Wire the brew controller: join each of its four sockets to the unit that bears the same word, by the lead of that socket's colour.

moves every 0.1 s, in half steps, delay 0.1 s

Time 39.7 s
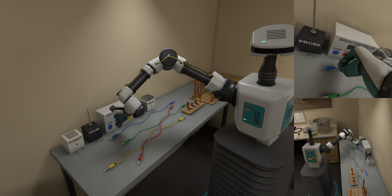C524 R451645484477597500458490590000t515543624i524550625m507550625r490540564l479539558e525550492

R507514510513468520500t500477501i500522501m500521501r500500502l500500502
R505524512517458520500t500476501i500518500m500522501
R505524506515460515500t500484501i499515500m500514501
R504516501510472509500m500507500
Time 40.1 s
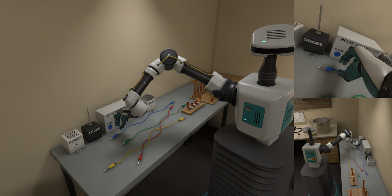C524 R451648486465594502443477579029t515525624i524568626m506569625r490540565l479539559e526552497

R502504499505486504500i500505500
Rt500499500
hold
R504496501
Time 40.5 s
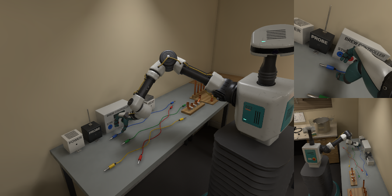C524 R451651486461592501434471570043t515518624i524576626m506576625r490540566l479539559e527554500

hold
hold
R502496499
R501498498t500505500i500495500m500495500
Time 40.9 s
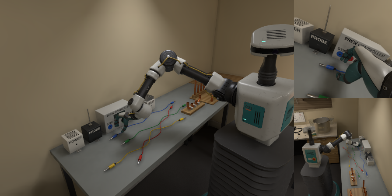C524 R451651486461592501434471570043t515518624i524576626m506576625r490540566l479539559e527554500

R488504497500498485500
R474512495498498470500t500505500i500495500m500495500
R467522492497496462500t500504500i500494500m500495500
R465528490495496459500t500504500i500495500m500495500
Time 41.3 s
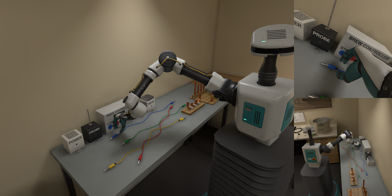C524 R448654485474597501431481569033t515523624i524571626m506571625r490540566l479539559e525555497

R473528492495496467500t500504500i500494500m500495500
R485524496496498478500t500504500i500494500m500495500
R499514498t500504500i500494500m500495500
Rt500505500i500494500m500495500
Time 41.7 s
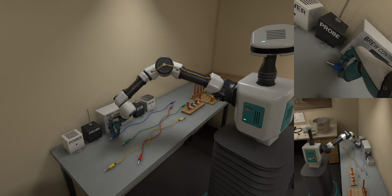C524 R443660484494600498427497568021t515527624i524563626m506564625r490540566l479539559e521560491

R504496499500498500500t500505500i500494500m500495500
Rt500505500i500494500m500495500
R504498501500500500500t499505500i500494500m500495500
Rt499505500i500494500m500495500
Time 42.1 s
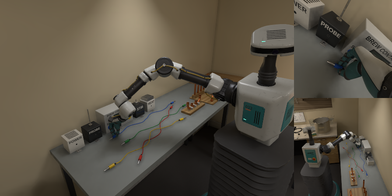C524 R443660484495600498427498568009t516533625i524556626m506558625r490540566l479539559e521561491

Rt499500500i500499499m500495500
Rt500505498i499496498m500498499
Rt501509497i498495498m500498498r500501498l500500499
Rt501510497i499496499r500500497l500500498
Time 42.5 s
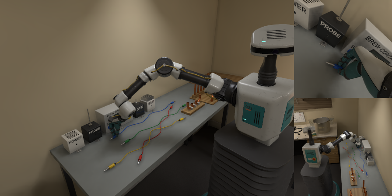C524 R443660484495600497427498568006t515534625i524554625m506555626r490540566l479539559e521561491

Ri499495499m500497499l500500497
Rr500500497
Rr500501498l500501498
R504490499499502502500
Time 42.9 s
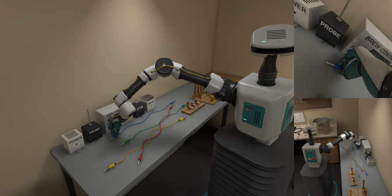C524 R443660484495600497427498568005t515535624i524554626m507556626r490540562l478539556e521561491

R511468499500506506500
R517444499501516511500i499495498m499496498
R530430498499536518500t500504499i499497499
R541432495495552524500t500504499i499497499r500500499l501500499
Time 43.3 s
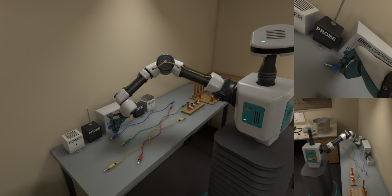C524 R445653484489599498433494574000t516541623i524550625m506552624r490541561l478540555e523557493

R545448496493554523500t500499502i500500501m501498502r500499505l501499504
R528472498496534513500t500500501
R510490501499514504500t500501501l500499504
R502498501t500501500i500498499m500498499
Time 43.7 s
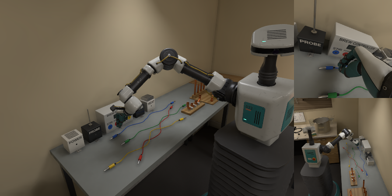C524 R451645483476597500458490590000t515540624i524551626m507551626r490540566l479539559e526550492

Rt501508497i499495498m499496497r500501499l500500499
Rt501509497m499495497r500500497l501500497
Rt500504499i499498499m500498499
R504496501503496505500t500501500i499500500m500501500
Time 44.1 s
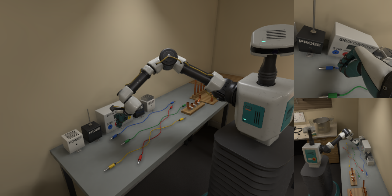C524 R451645483476597500459490591000t515542624i524550625m506549625r490540564l479539558e525550492

R505500506505488512500t500492501i501510501m500510501r500500501l500500501
R506508508509476519500t500482500i502519501m501522501
R505520510515462521500t500478500i500522500m500523500r500500502l500500502
R506526508518456518500t500483500i499518500m500516500r500500502l500500502
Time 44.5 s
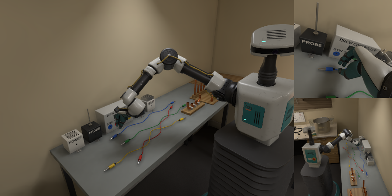C524 R451647485467595501450482584018t515530625i525562626m507564626r490540564l479539558e526551494

R503520503514466510500i499509499
R502510501508478507500
hold
hold
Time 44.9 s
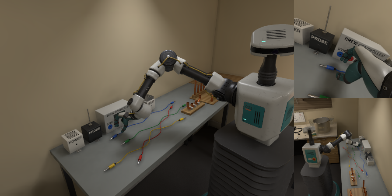C524 R451651485461592501434471570042t515518625i524575625m507575626r490540566l479539560e527554499

hold
hold
R488506499499498483500t500507500i500495500m500494500
R474516495499494466500
R465524492497492460500t500506500i500495500m500494500
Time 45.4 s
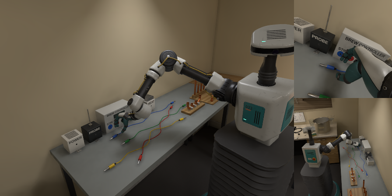C524 R450652485465593501433474569040t515519625i524574625m507574626r490540566l479539560e526554499

R465528492495492459500t500505500i500495500m500494500
R474528495497494468500t500505500i500495500m500494500
R488522497497496480500t500505500i500495500m500494500
R499514498498498491500t500505500i500495500m500494500
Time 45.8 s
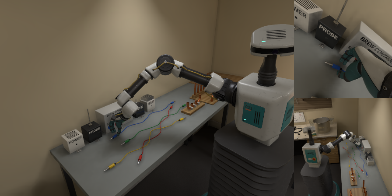C524 R444658484491600498426494566025t515526625i524567625m507566626r490540566l479539560e522559493

Rt500505500i500495500m500494500
Rt500505500i500495500m500494499
Rt500505500i500495500m500494499
R504496499t500505500i500495500m500494500
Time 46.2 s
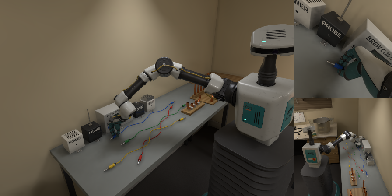C524 R443661484495600497425498566012t515532625i524561625m507558626r490540566l479539560e521561492

Rt500500499i500495500m500499500
Ri500495500
Ri500494500
Rt500507498i499499499m499496498
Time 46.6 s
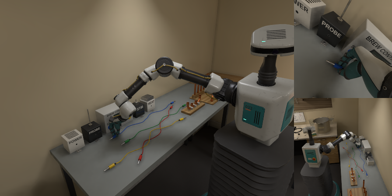C524 R443660484495600497425498566008t515533624i524556626m507556626r490540566l479539560e521560492

Rt500511498i499498498m499494498r500500498l500500498
Rr500500497
Rl500500497
R504496501t501507498r500500497
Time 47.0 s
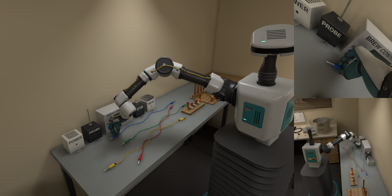C524 R443660484495600497425498566005t515535624i524555625m506555626r491540565l479539558e521560492

R506478500499504502500l500501498
R513452499500512508500m500494497r499501498
R526432497499530516500m500497499l500501498
R538428497497548524500t500503499i499499500m500499500r500501498
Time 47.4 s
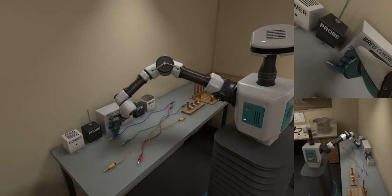C524 R444657484493600497427497568000t516541623i523553624m506551624r490540562l478540556e522558494

R545440496495558524500t499496502i500501501m500501502r500500503l501499502
R534464497496544515500t499499502i500498501m500499501r500499505l501499505
R517486499498522506500
Rt500504500i500497500
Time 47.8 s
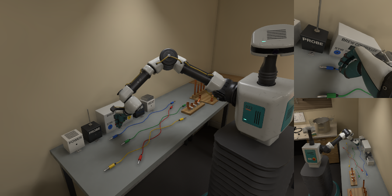C524 R451645483477597499454490588000t515539624i523554625m506551625r490540563l479539557e526550493

Rt500504499m500498499
Rt501510497i499496499m500495498r500501498l500500498
R504496499501498502500t501511496i499495498m500494497r500500498
R505498504504492509500t500503498i500502499m500502499
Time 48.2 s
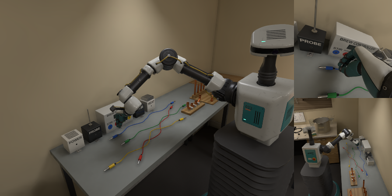C524 R451645483477597500457490590000t515542624i523551626m506550625r490540565l479539559e526550492

R507502506508484517500t500487501i501515501m500515501r500500501l500500501
R510514509513470520500t499476501i501525502m500520501r500500502l500500502
R510526509515458521500t499477501i500518500m500521501
R507524504512462516500i499511499m500514500
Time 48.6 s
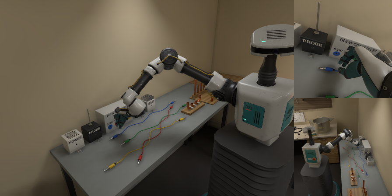C524 R451647485468595502448481583016t515532625i524564626m506562626r490540565l478539559e526551495

R504514499510474509500
R502504499i500503500
R504500499502496501500
hold
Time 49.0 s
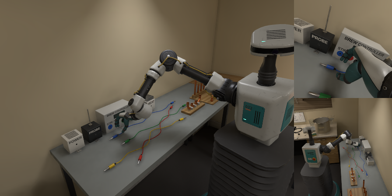C524 R452651485461592501435471570042t515518624i524575625m506576626r490540566l478539560e527554500

hold
hold
R488504499498502485500t500506500i500494500m500494500
R472514496497504468500
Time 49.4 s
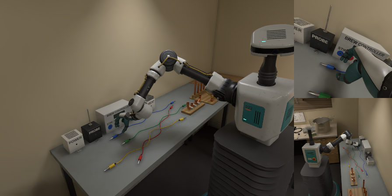C524 R452651485461592501434471570043t515518624i524576626m506576626r490540566l478539560e527554500

R463522491495506459500t500506500i500494500m500494500
R463528489495504459500t500505500i500494500m500494500
R473528492496502470500t500504500i500494500m500494500
R487524496497500480500t500504500i500494500m500494500
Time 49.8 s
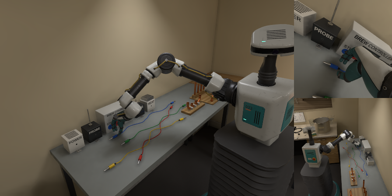C524 R446656484486599500432490573029t515525624i524569626m506569626r490540566l478539560e522557492

R501512498498500491500t500505500i500494500m500494500
R504502499t500505500i500494500m500494500
Rt500505500i500494500m500494500
Rt500505500i500494500m500494500
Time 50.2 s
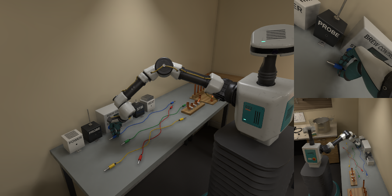C524 R444660483494600498431497573015t515530625i524561626m506561626r490540566l478539560e520560489

Rt500505500i500494500m500494500
Rt500505500i500493500m500494500
Rt500504499i499497499m500498499
Rt501509497i499497498m500497497r500501498l501500498
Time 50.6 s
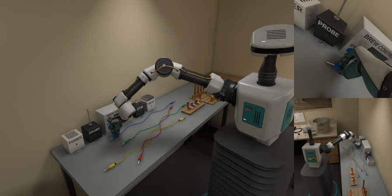C524 R444660483494600498431497573006t515534625i524555627m507555627r490540566l478539560e520560489

Rr500500497
Rt501508497l501500497
Rt501507498m499496498r500500497
R504486499499502502500t501506498l500501498
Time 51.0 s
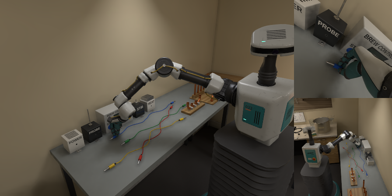C524 R444660483494600498431497573005t515535624i524555626m507556625r490540563l479539557e520560489

R511460499500508506500r500501498
R521436500498522514500i499496498m500495498l500501499
R536424498497544524500t500503499i499498499r500501498l500500499
R551430498494560527500t499497502i500500501m500501502r500500504l500499503
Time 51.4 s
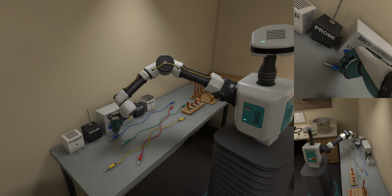C524 R445654483490599498437495577000t516541623i523552624m506552624r490541561l479540555e522556491

R540456497494548519500t499499502i501499501m500499502r500499505l500499505
R519482499t499500502
Rt500504500
Rt500504499i499498500m500498499
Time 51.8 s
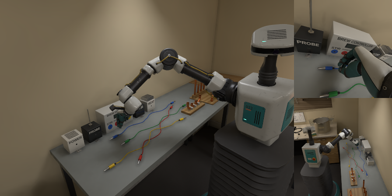C524 R452645483476597500464491593000t515539625i524551625m506551626r490540565l478539559e525550491

Rt501510496i498495498m500495497r500501498l500500498
Rt502516494i498492497m499493496r500500497l501500497
R504496501503494505500t501511495i499496498m499496497r500500498l501500498
R505500506506484514500t501497499i501508501m500508500r500499500l501500500
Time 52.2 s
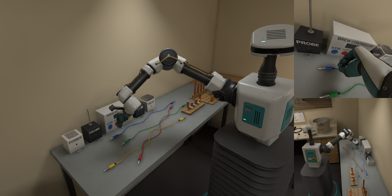C524 R451645483476597500464491593000t515542624i523549625m506550625r490540564l479539558e525550491

R506510508511470520500t500480501i501518501m501522501r500500502l500500502
R508522509517454521500t500475501i501520501m501525501
R507526506518452516500i500518499r500500502
R504520499516462511500i499511499
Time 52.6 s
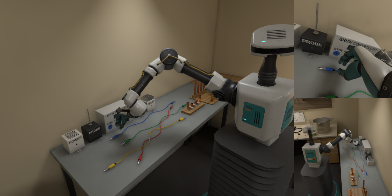C524 R452648485465594501448480583023t515528624i525565626m507568625r490540565l479539559e526551496

R501508498508478507500
R503502497
R502496499502498501500
hold
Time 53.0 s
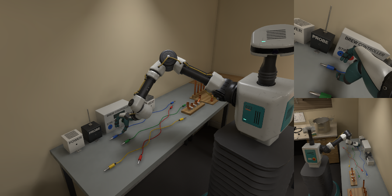C524 R452651484461592501434471570043t515518624i524575625m507576625r490540566l479539559e527554499

hold
R489504501499502483500t500505500i500496500m500495500
R473514499495504467500
R464524494493506458500i500496500m500495500
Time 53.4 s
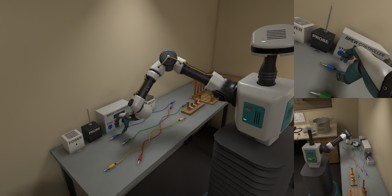C524 R451652485465594501434474570041t515518624i524575625m507575625r490540566l479539559e526554498

R465530492493506458500t500504500i500496500m500495500
R475528493494502469500i500496500m500495500
R489522495497500480500t500503500i500496500m500495500
R501512498498500491500t500503500i500496500m500495500
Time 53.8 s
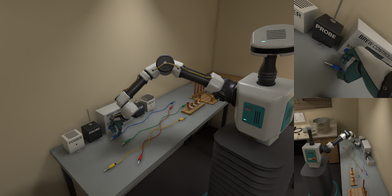C524 R445658483491600498432495573030t515524624i524569625m507568625r490540566l479539559e521558491

R502502499t500503500i500496500m500495500
Rt500503500i500496500m500495500
Rt500504500i500496500m500495500
Rt500504500i500496500m500495500
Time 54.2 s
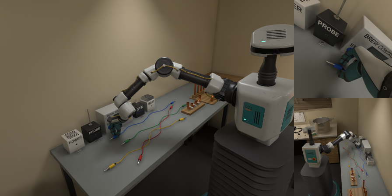C524 R444660483495600498432498573021t515527624i524564625m507562625r490540566l479539559e520560489

Rt500504500i500496500m500494500
Rt500504500i500496500m500494500
Rt500504500i500496500m500494499
Rt500504500i500496500m500500499
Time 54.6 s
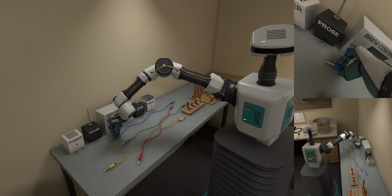C524 R444660483495600498432498573011t515532624i524559625m507555626r490540566l479539559e520560489

Rt499499500i500496500
Ri500496500m499501500
Ri500495500
Rt500503500i500499500
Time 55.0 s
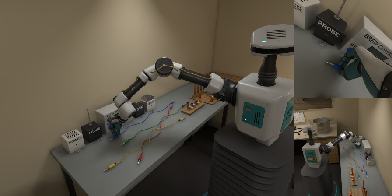C524 R444660483495600498432498573008t515532624i524555625m507555625r490540566l479539559e520560489

Rt501509498i499498499m500497498r500501499l500500499
Rr500500498l500500498
Ri499496498m500496498r500500497l500500497
Ri499495498
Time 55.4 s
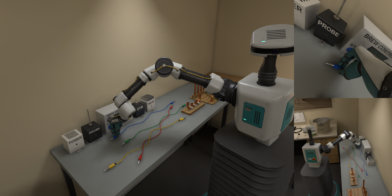C524 R444660483495600498432498573004t515535624i524554626m506554624r490540565l479539559e520560489

Rt500506499m500498500r500500497l500501498
Rl500501498
Rr499501498
Rt500504499i499497499r500501499
